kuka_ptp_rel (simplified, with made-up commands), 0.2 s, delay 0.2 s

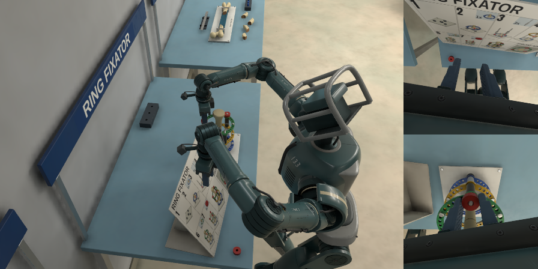R joints 112 48 -103 88 -76 94 22, 503 -275 172, 0 -1 -100, 28 -96 1, 29. L joints 138 36 -111 97 -52 96 46, 411 159 301, 0 0 -100, -16 -99 -1, 36. Torso joints 352. Base. Camera 270 914 1245, 15 -71 -69, -98 -18 -3

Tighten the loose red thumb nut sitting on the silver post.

R: PTP_REL {A1 1.45, A2 -0.28, A3 -2.20, A4 -0.30, A5 1.45, A6 -1.00, A7 22.82}
R: GRIP(0.2)
